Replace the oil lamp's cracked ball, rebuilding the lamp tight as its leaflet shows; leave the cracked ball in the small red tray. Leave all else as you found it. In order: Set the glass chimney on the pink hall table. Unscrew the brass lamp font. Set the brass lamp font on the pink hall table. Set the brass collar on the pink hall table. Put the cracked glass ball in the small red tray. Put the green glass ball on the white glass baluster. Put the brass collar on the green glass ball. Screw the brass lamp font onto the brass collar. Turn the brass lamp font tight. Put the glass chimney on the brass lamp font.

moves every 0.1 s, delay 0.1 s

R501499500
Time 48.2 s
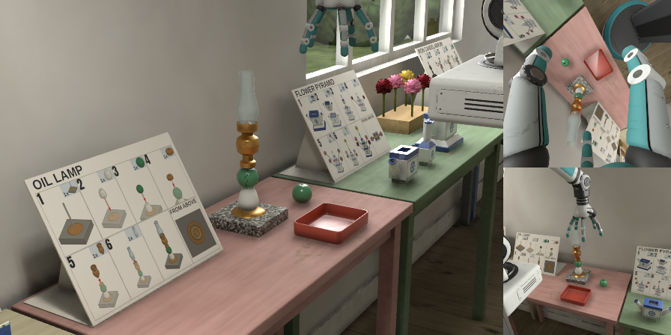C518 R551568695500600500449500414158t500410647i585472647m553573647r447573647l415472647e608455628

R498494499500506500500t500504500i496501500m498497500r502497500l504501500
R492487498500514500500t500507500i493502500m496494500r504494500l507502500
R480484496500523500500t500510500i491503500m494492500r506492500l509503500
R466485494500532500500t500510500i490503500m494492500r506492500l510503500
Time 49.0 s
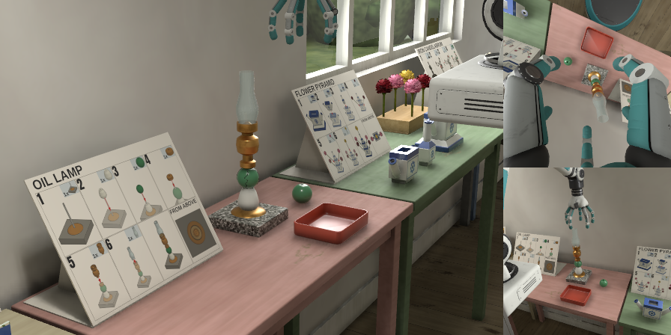C518 R531560692500600500408501460131t500426647i569477647m543559647r457559647l431477647e601458629

R452504492500535500500t500507500i490503500m493491500r507491500l510503500
R452507493500536501500t500507500i489503500m493491500r507491500l511503500
R456511493500536501500t500508500i489503500m493491500r507491500l511503500
R461515494500536501500t500508500i489503500m493491500r507491500l511503500
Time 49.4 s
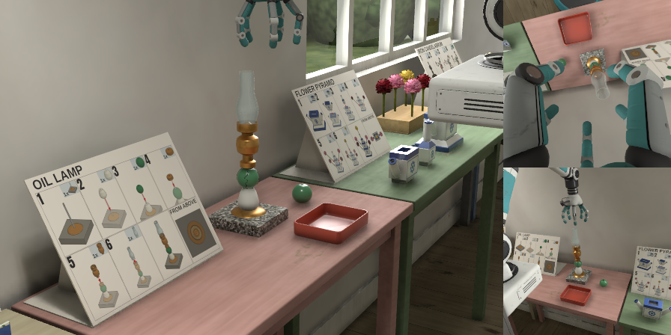C518 R506563688501600500402501520106t500434647i556482647m534547647r466547647l444482647e587465633

R472517496500529501500t500509500i489504500m493491500r507491500l511504500
R487517498500518501500t500509500i495502500m497496500r503496500l505502500
R498512500500509501500t500509500i495502500m497496500r503496500l505502500
R501506500t500510500i496501500m498496500r502496500l504501500
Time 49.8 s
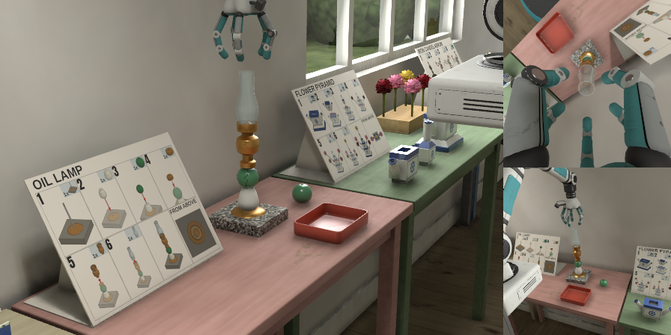C518 R496570686501600500416501554085t500445647i546485647m528539647r472539647l454485647e578473636

R502502500500501501500t500503499i499500499m499499499r501499499l501500499
Rt500507498i489504497m493490497r507490497l511504497
Rt500502500i499501500m499499500r501499500l501501500
Rt500504500
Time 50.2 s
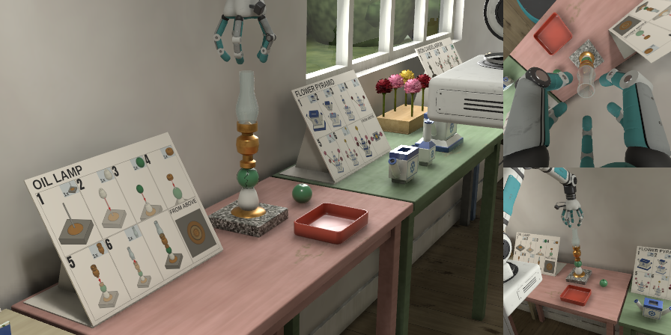C518 R496572686500600500417500556075t500451646i542486646m526536646r474536646l458486646e577473636

Rt500504499i496501499m498497499r502497499l504501499
Rt500502500i502499500m501502500r499502500l498499500
hold
R503498501
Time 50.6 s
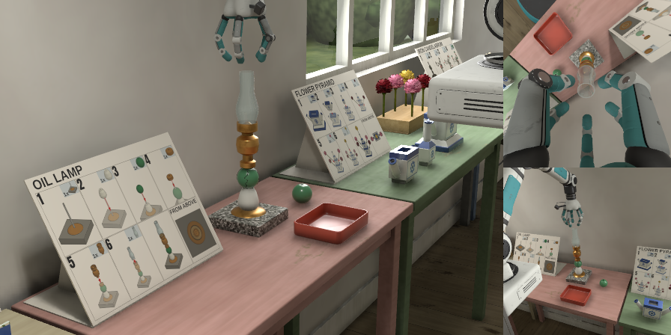C518 R496572686500600500417500555068t500456646i539487646m524533646r476533646l461487646e577473636

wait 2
R502499500
hold
R502500500t500501500i499500500m500499500r500499500l501500500
R502506501t500504500i496501500m498496500r502496500l504501500
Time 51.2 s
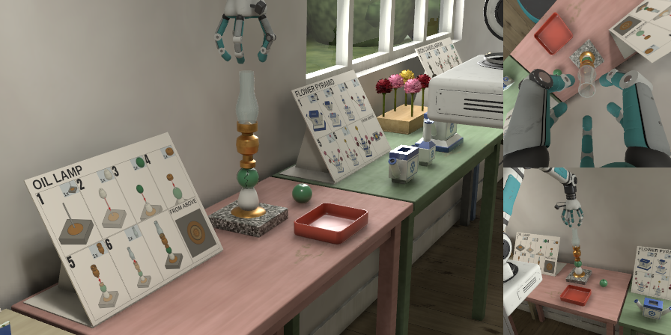C518 R496571687500600500417500555072t500456646i542487646m526536646r474536646l458487646e578473636

R502515501t500504500
R502525501t500504500i496501500m497497500r503497500l504501500
R502532501t500504500i496501500m497497500r503497500l504501500
R502531500t500504500i496501500m497497500r503497500l504501500
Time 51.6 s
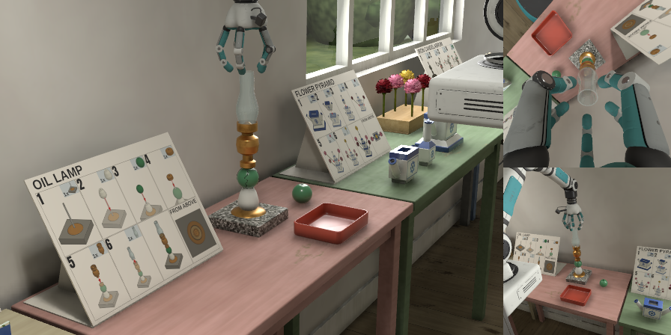C518 R496580687500600500417500555063t500460646i538488646m523532646r477532646l462488646e576475637

R502526500t500504500i496501500m498497500r502497500l504501500
R501517500t500504500i496501500m498496500r502496500l504501500
R502509500t500504500i496501500m498496500r502496500l504502500
Rt500504500i496502500m498497500r502497500l504502500
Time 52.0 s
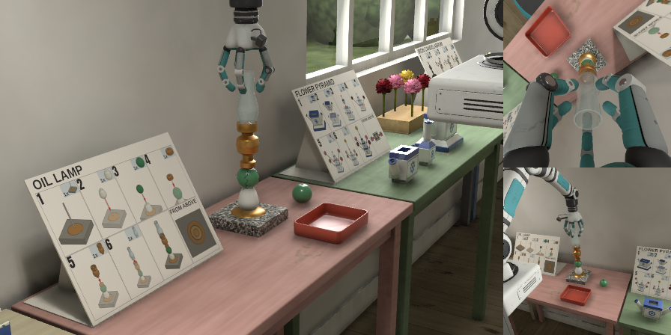C518 R496590687500600500417500555054t500466646i533489646m521528646r479528646l467489646e573479639

Rt500504500i496502500m497497500r503497500l504502500
Rt500504500i496502500m497497500r503497500l504501500
R501499500t500504500i496501500m498497500r502497500l504501500
Rt500504500i496501500m498496500r502496500l504501500
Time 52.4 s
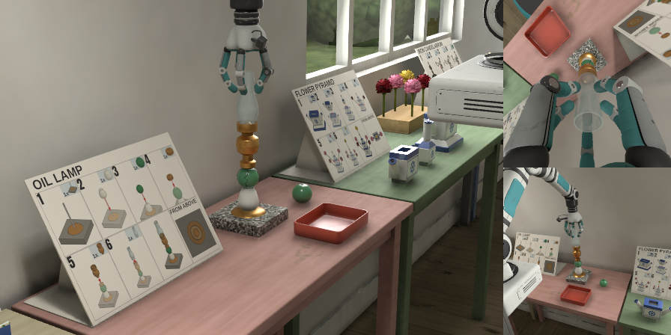C518 R497590687500600500417500555044t500470646i529491646m518525646r482525646l471491646e573479639

Rt500504500i496501500m498496500r502496500l504501500
Rt500504500i496501500m497497500r503497500l504501500
Rt500504500i496501500m497497500r503497500l504501500
Rt500504500i496501500m497496500r503497500l504501500
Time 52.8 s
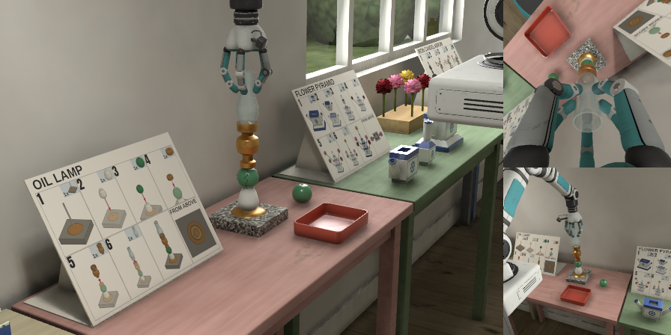C518 R496591687500600500417500555035t500475646i525492646m515521646r485521646l475492646e573479639

Rt500499500i496501500m501500500r503496500l504501500
Rt500501500i499500500m499499500r500499500l501500500
Rt500507497i492503496m494492496r505493496l508503496
Rt500513494i484505491m489485491r510487491l515505491
hold
R501497500m490487492
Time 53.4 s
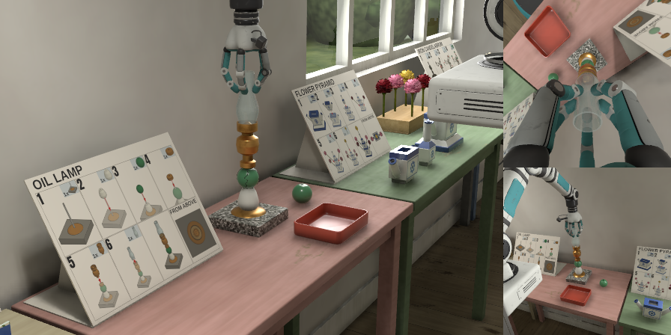C518 R496590687500600500417500555032t500477646i522493646m515520647r486519647l478493646e573479639

R502488500i486505493l514504493
R502478499500502500500
R505475492500512500500
R510480483500523500500i485506492m489487491r510487491l515504492
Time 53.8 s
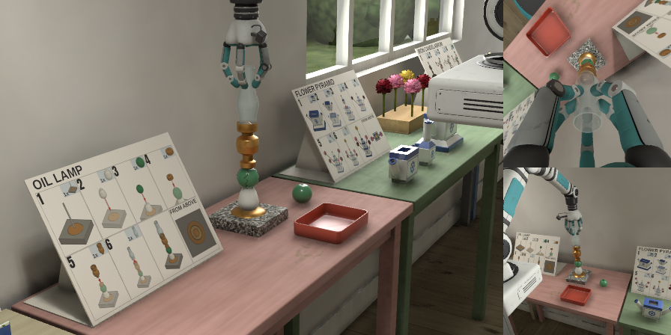C518 R496586687500600500418500557030t500478646i522493646m515519646r486519646l479493646e574477638

R516495470500531500500t500513493i483506490m487485490r511485490l517505491
R519510461500535500500t500514493i481507489m486483489r512483489l519505490
R520522459500535500500t500515492i480507488m486483488r513483488l520506489
R519529461499532500500i480507489
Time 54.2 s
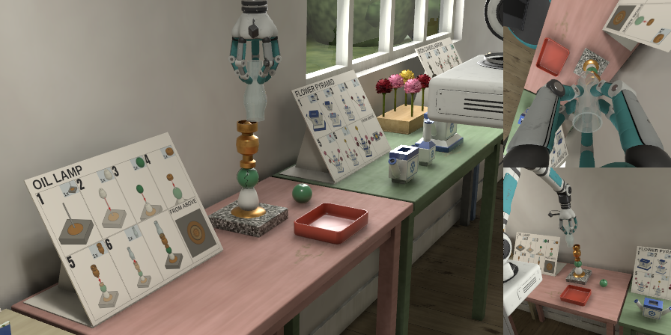C518 R502584675500600500449500586030t500478646i521493646m514519646r486519646l479493646e580470632

R518535465499529500500
R516539469500526500500
R515542473500524500500
R513545476499521500500
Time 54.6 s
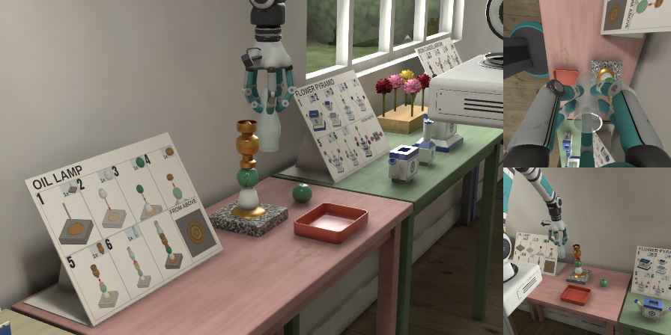C518 R509597661500600500487500599030t500478646i521493646m514519646r486518646l479493646e579469627

R511547480499519500500
R510548483500517500500
R508549486500514501500
R507550489500512501500
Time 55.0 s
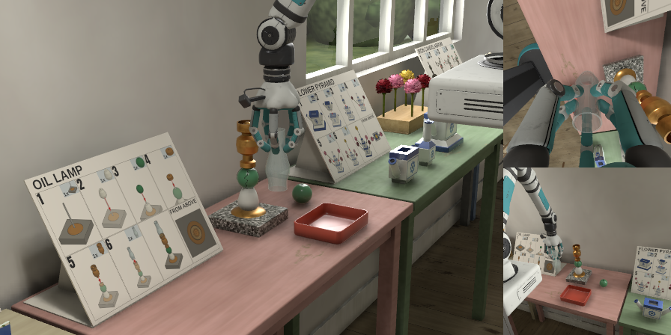C518 R514620650501600500521500598030t500478646i521493646m514519646r486518646l479493646e570476628

R505550494500510500500
R504548497500508500500
R503539498500505501500
R502528499500502501500
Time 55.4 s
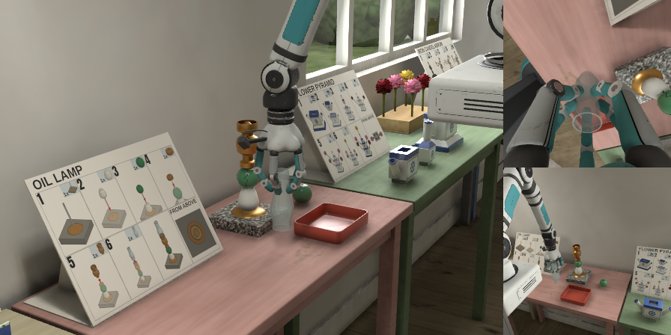C518 R516643646501600500537500593030t500478646i521493646m514519646r486518646l479493646e559489630

R501518500
R501511500
R502505500
hold
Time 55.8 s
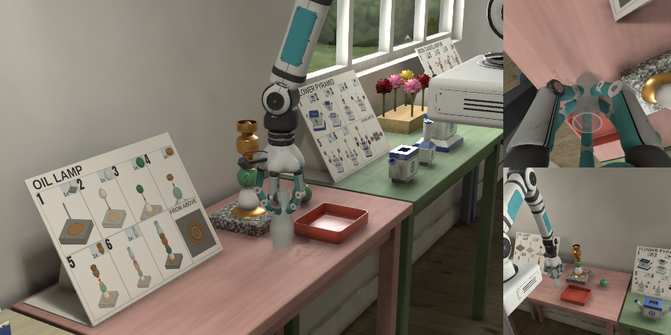C518 R516652646500600500538500592030t500478646i521493646m514519646r486518646l479493646e555497632

hold
R501500500t500508496i490503495m492491495r508491495l511503495
R501499500t500499500i499500500m500499500r500499500l501500500
R501498501i501500500m500501500r500501500l499500500
hold
R501498500500499500500t500500499i500500499m500500499r500500499l500500499
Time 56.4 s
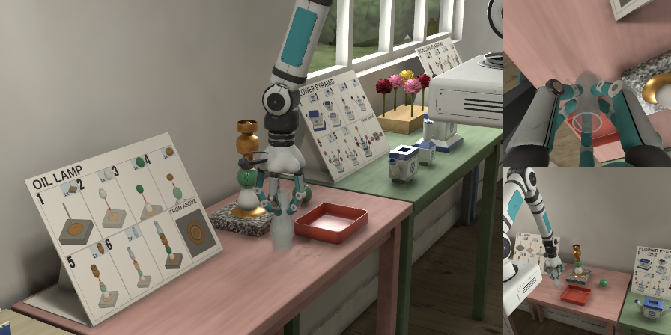C518 R516652646500600500538500592033t500476646i522492646m515520647r485520647l477493646e555497632

Rt500499500i501500500m501500500r500500499l499500500
Rt500495500i505498500m503504500r497504500l496498500
R502497500500499500500t500490500i510497500m506508500r495508500l491497500
R502489501t500488500i512496500m507510500r493510500l489496500
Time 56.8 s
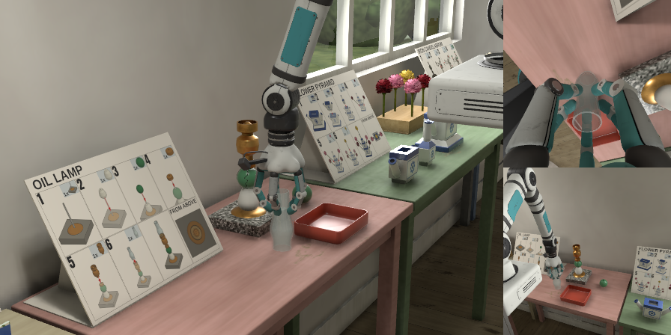C518 R516652646500600500537500593036t500474646i524492646m516521646r484521646l475492646e555496632

R501478500t500488500i512496500m507510500r493510500l488496500
R501468500t500489500i512496500m507509500r493510500l488496500
R501460501500501500500t500489500i511496500m507509500r493510500l488496500
R500455504500507500500t500490500i510497500m506508500r494508500l490497500
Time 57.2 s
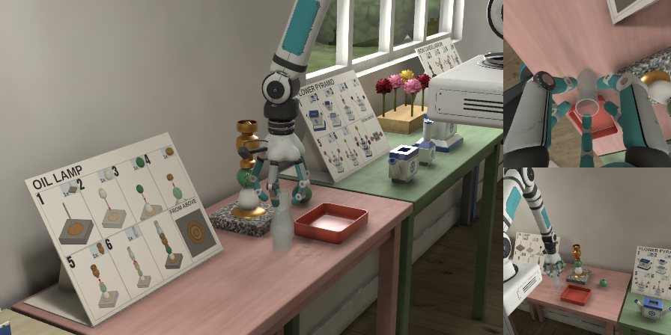C518 R516644646500600500537500593064t500460646i537488646m524532646r476532646l463488646e559490630

R498453508500515500500
R495454515500521500500
R491456523500525500500
R488460529500529500500
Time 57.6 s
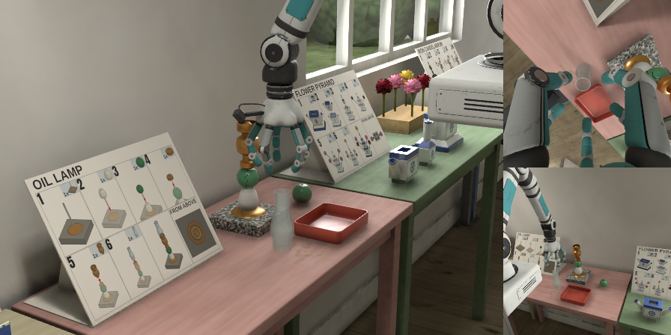C518 R514624649500600500554500584083t500450646i547485646m529540646r471540646l453485646e569477628

R486464532500531500500
R484468536500532500500
R484472539500534500500
R483476540500537499500
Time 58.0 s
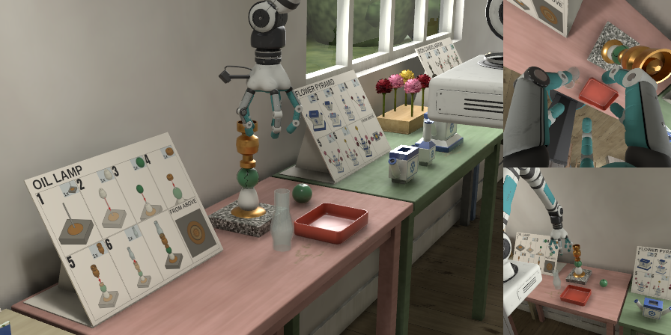C518 R507608663500600500586500551083t500450646i547485646m530540646r471540646l453485646e574474631

R482480541500538500500
R483488539500538500500
R486496534500536500500
R492505522500527500500
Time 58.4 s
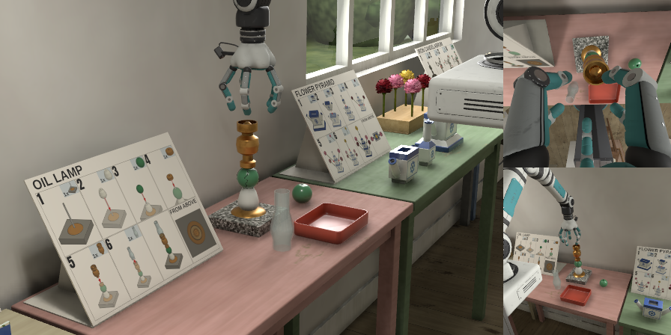C518 R499600681500600500600500496083t500450646i547485646m530540646r471540646l453485646e572479638

R497510510501517500500
R500508503501508501500
R501504500
hold
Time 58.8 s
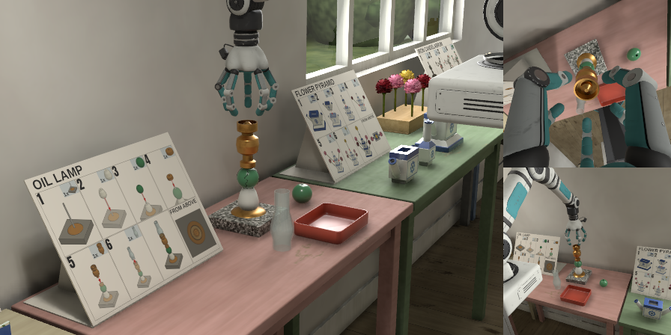C518 R496603687500600500594500467083t500450646i547485646m530540646r471540646l453485646e569484642

hold
hold
R501503500t500503500i497501500m498498500r502498500l503501500
R501508500t500504500i496501500m497496500r503497500l504501500
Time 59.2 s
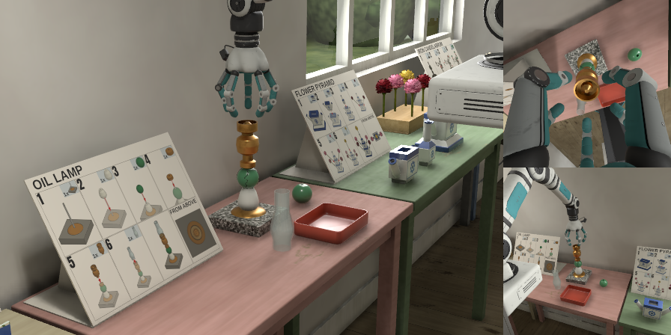C518 R496603687500600500594500467083t500450646i547485646m530540646r471540646l453485646e569484642

R501513500
R501516500t500504500i496501500m497496500r503496500l504501500
R501516500t500504500i496501500m497496500l504501500
R501513501t500504500m497496500r502496500l504501500
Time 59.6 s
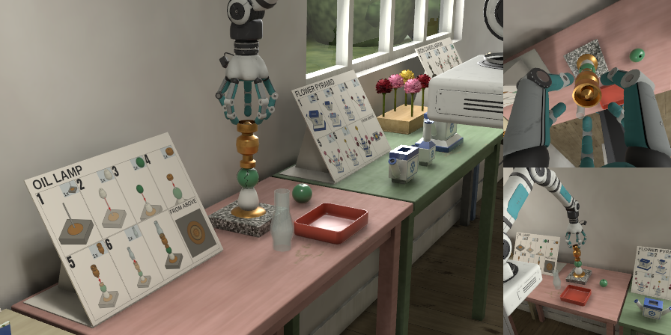C518 R496609687500600500595500467075t500454646i544486646m527536646r473537646l457486646e567487643

R501507501t500504500i496501500m497496500r502497500l504501500
R502504500t500504500m497496500r502497500l504501500
Rt500504500i497501500m497496500r503497500l504501500
Rt500504500i497501500m497496500r503497500l504501500
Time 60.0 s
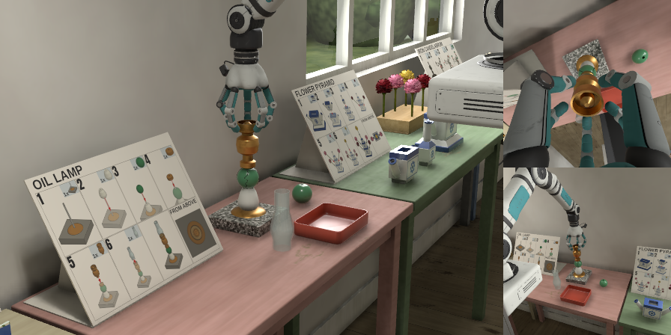C518 R496613687500600500595500467065t500459646i539487646m523532646r476533646l461487646e566490644

Rt500504500i497501500m497496500r502497500l504502500
Rt500504500i497501500m497496500r502497500l504502500
Rt500504500i497501500m497496500r502497500l504502500
Rt500504500i497501500m497496500r502497500l504501500
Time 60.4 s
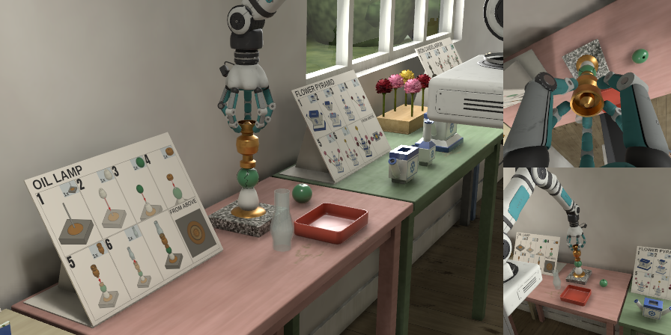C518 R496614687500600500595500467055t500464646i536488646m520527646r478530646l466489646e566490644

Rt500504501i497501501m497496500r502497501l504501501
Rt500504501i497501501m500501500r502497501l504501501
Rt500499500i496502500r502496500l499500500
Ri495502500r503495500
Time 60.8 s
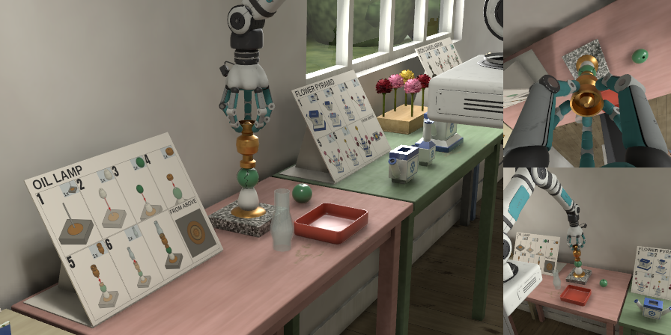C518 R496613687500600500595500467048t500468647i533489647m519525647r481527647l469490647e566489644

Ri495502500r500499499
Rt500506499i495502498m496494498r504494498l507502498
Rt500514495i485505493m490486493r510486492l518506493
Rt500520492i476508487m484478487r516478486l527509487
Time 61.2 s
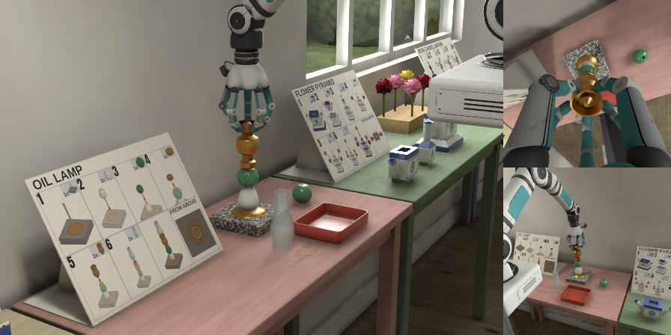C518 R496613687500600500595500467049t500467646i530490647m519526647r481526647l468490646e566489644

R501499500500497500500t500520491i474509486m484478486r517476485l527509486
R502498500500478500500t500519491m484478486
R502496500500458500500i475508486
R502496500500450500500
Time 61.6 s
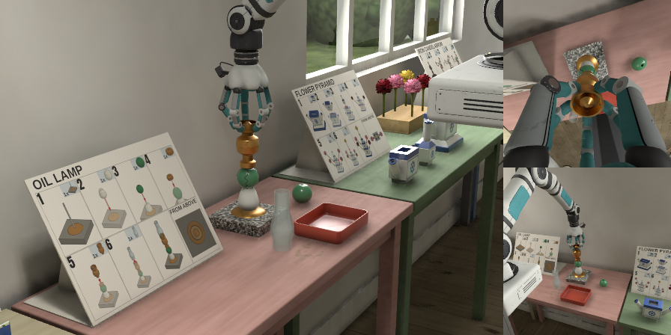C518 R496614687500600500599500490044t500470646i529491646m517525646r482525646l471490646e566490644

R502496500500448500500
R502496500500447500500
R502496500500447500500
R502496500500448500500
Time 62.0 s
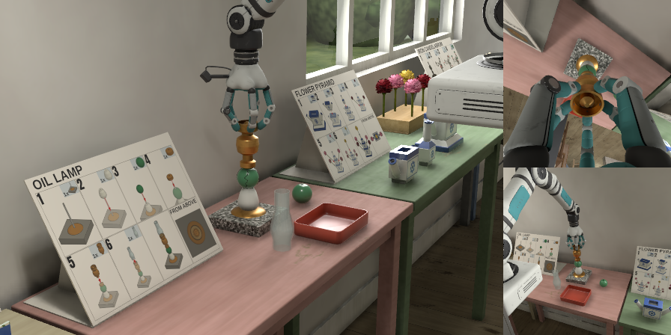C518 R496614687500600500583500555044t500470646i529491646m518524646r482525646l471490646e566489644

R502496500500448500500
R502496500500448500500
R502496501500448500500
R502496501500448500500
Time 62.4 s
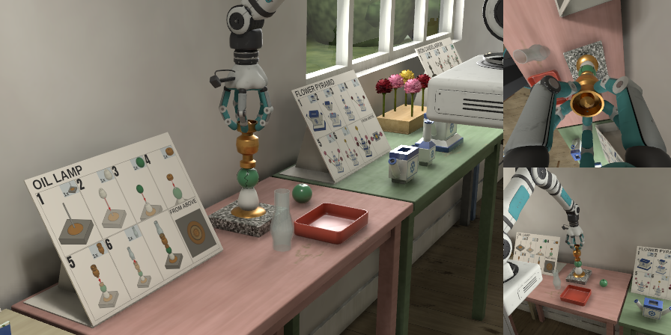C518 R496613687500600500519500598044t500470646i529491646m518525646r482525646l471490646e566489644

R502496501500448500500
R501496500500448501500
R501496500500447501500i475508487l525510487
R502496501500447500500
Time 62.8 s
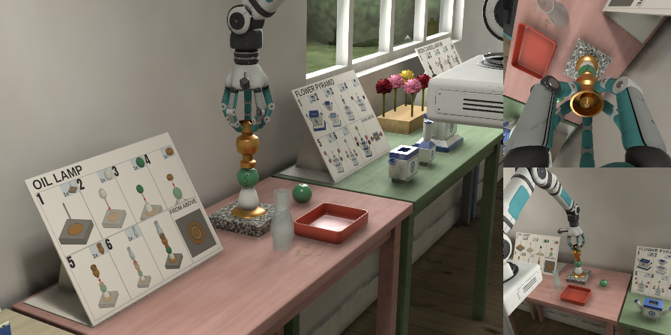C518 R496613687500600500436500577044t500470646i529491646m518525646r482525646l471490646e566489644

R501496501500448500500
R501496501500448500500
R501496500500448500500
R501496500500448500500
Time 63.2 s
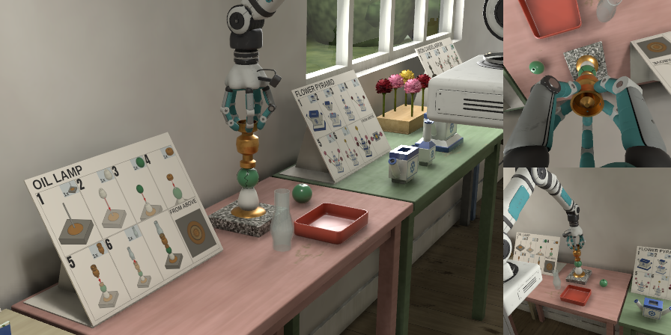C518 R496613687500600500400500508044t500470646i529491646m518524646r482525646l471491646e566489644

R501495500500448501500
R501495500500448501500
R501495501500447500500
R501495500500447500500
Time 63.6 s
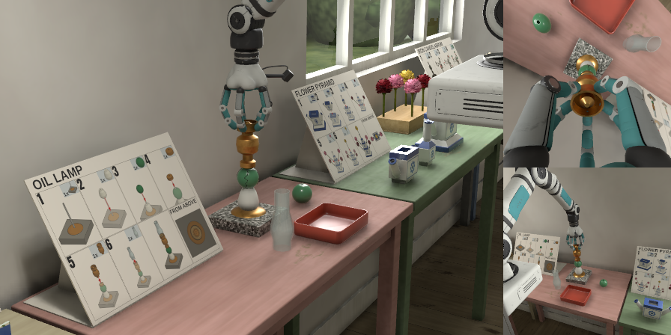C518 R496613687500600500418500442044t500470646i529491646m518524646r482525646l471491646e566489643

R501495500500448500500
R501495500500448500500
R501495500500448500500
R502495500500448500500
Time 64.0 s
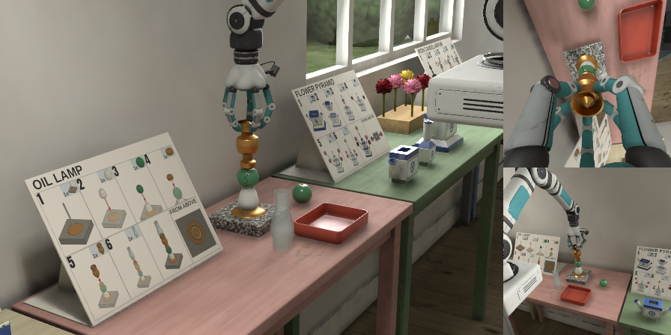C518 R496613687500600500494500400044t500470646i529491646m518524646r483525646l471491646e566489643

R502495500500448500500
R502495500499448500500
R502495500499461500500
R502495500500482500500
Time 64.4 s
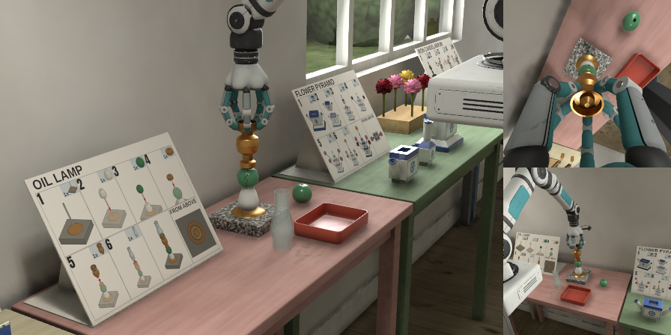C518 R496613687500600500565500424044t500470646i529491646m518525646r482525646l471491646e566489644

hold
Rm485477486l525511486
Ri477507488m485478487r515478486l524510487
R502496500500501500500t500509496i488504495m493489495r507489495l512505495
R502497500t500499500i500501500m499500500r500499500l500499500
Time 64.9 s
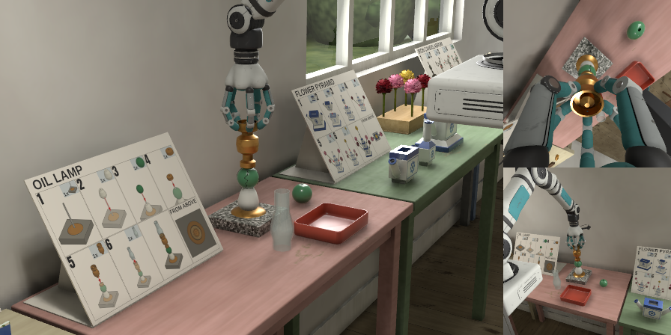C518 R496613687500600500571500429044t500470646i529491646m518524646r482525646l471491646e566489644

R502498500500501500500i501500500m500501500r499500500
Rr499500500l499500500
R501499500500501500500t500500499i500500499m500500499r500500499
R501499500500502500500t500499499i501500499m500501499r499501499l499500499
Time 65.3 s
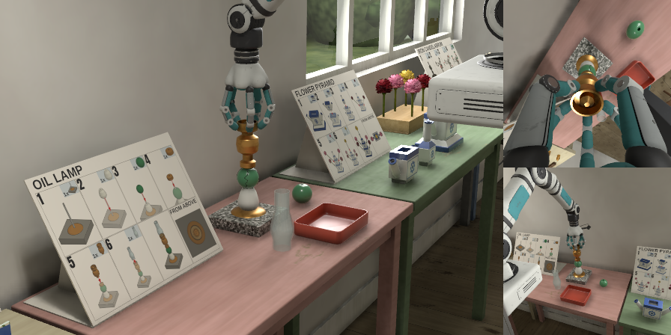C518 R496613687500600500570500428049t500468647i531490647m519526647r481527647l469490647e566489644

R502499500500515500500t500495499i505498499m503504499r497504499l496498499
R502499500500535500500t500494501i505498500m504505500r496505500l495498500
R502499500500547500500t500496501r497503500
R501500500500550500500m501502501
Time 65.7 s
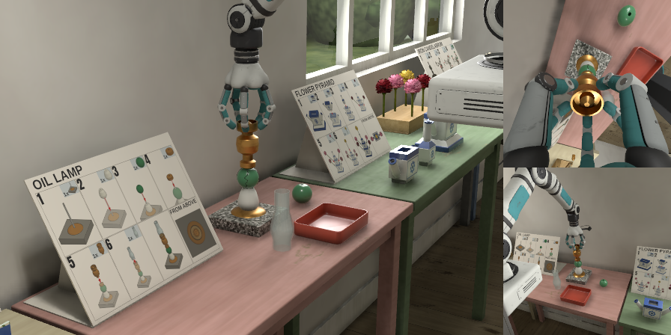C518 R496613687500600500541500409058t500463646i535489646m522530646r478531646l465489646e566489644

R501499500500551500500
R502499500500551500500
R502499500500551500500
R501499500500551500500
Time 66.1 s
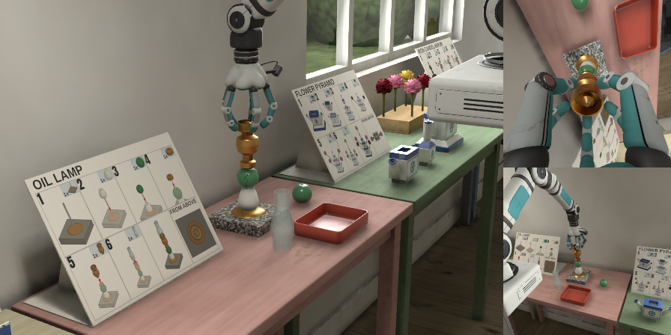C518 R496613687500600500465500406060t500462647i536488646m522531647r477531646l464488646e566489644

R501499500500551500500
R502499500500551500500
R502499500500551500500
R501499501500551500500
